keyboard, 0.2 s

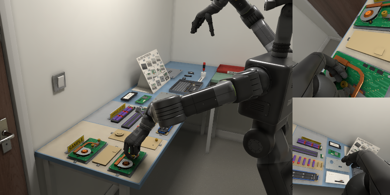R 285 174 1334, 0 100 0, -70 0 71, 96, tips 15 -12 123, 21 106 124, 4 106 125, -13 107 122, -28 104 102. L -43 685 1015, 0 100 1, 80 -1 60, 18, tips 15 -30 124, 24 -63 125, 6 -64 125, -10 -40 66, -21 -39 60. Base. Camera 725, 1 37 93, 100 -3 0

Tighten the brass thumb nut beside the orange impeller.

L> a1 f1 q24 x1
